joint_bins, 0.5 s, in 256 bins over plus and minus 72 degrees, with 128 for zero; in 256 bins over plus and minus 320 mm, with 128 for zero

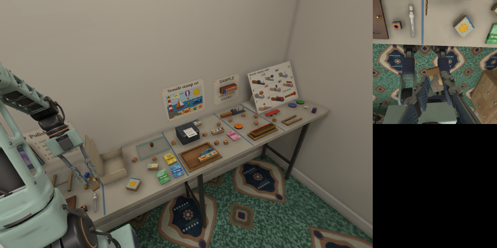R joints -7 16 -2 115 -5 72 -11, 338 1 1029, -39 -13 -91, 31 -95 0, 27. Torso joints 379. Base. Camera -216 -201 1519, 76 -30 -58, -44 -89 -11

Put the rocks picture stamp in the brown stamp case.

153 129 107 137 138 120 133 39 128 128 128 128
